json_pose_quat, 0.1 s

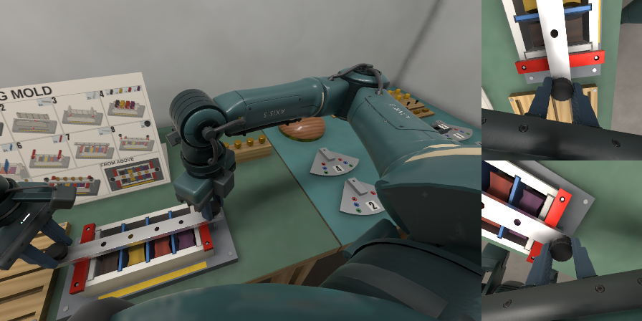R 331 -124 110, 0 0 -100, 46 -89 0, 28. L 397 144 108, -1 0 -100, -82 57 1, 28. Base. Camera 99 -44 470, 61 -39 -69, -53 -85 0
{"right": {"position": [0.331, -0.124, 0.110], "rotation": [0.002, 0.971, 0.239, 0.000], "gripper": 0.028}, "left": {"position": [0.397, 0.144, 0.108], "rotation": [0.003, 0.465, -0.885, -0.002], "gripper": 0.028}, "base": [0.000, 0.000, 0.000]}

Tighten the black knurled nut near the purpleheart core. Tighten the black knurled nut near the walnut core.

{"right": {"position": [0.330, -0.123, 0.110], "rotation": [0.002, 1.000, 0.001, -0.001], "gripper": 0.000}, "left": {"rotation": [0.002, 0.237, -0.971, -0.003], "gripper": 0.000}}
